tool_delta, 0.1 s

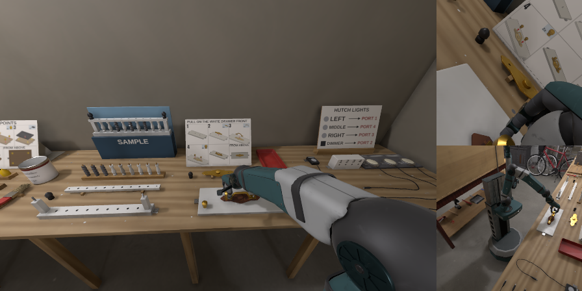R 42 547 469, 0 100 0, -27 0 96, 10, tips 12 29 124, 17 64 126, 7 44 70. Base. Head 12 31. Camera 1451, 0 52 86, 100 0 0

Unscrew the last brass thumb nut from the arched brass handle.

R500500500500500500490t497516497i505486496m500500500 B500500500 E500501
